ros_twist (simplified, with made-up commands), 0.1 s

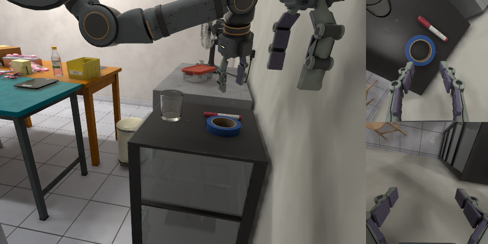R 623 -75 261, 0 0 -100, 0 100 0, 106. L 613 259 167, 11 33 -94, 85 46 26, 52. Camera 479 -399 329, 0 91 -41, 100 2 6

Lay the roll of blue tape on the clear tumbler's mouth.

right_twist: {linear: {x: 0.000, y: 0.000, z: 0.000}, angular: {x: 0.00, y: 0.00, z: 0.00}}
right_gripper: {position: 0.106}
left_twist: {linear: {x: -0.029, y: 0.025, z: -0.058}, angular: {x: 0.26, y: 0.14, z: -0.70}}
left_gripper: {position: 0.052}
